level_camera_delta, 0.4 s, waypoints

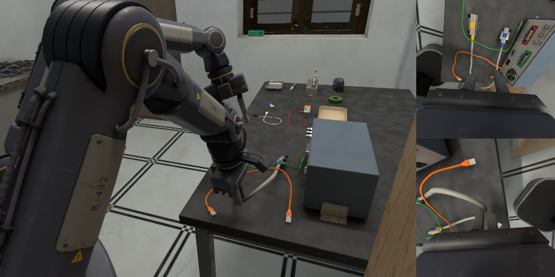R 52 460 542, 19 97 15, -48 23 -85, 8. L 66 332 715, 31 93 -21, 94 -34 -7, 38. Camera 1320, -3 47 88, 100 5 0

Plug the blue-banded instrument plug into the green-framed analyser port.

R507494483489501468492 L543537504510511511500
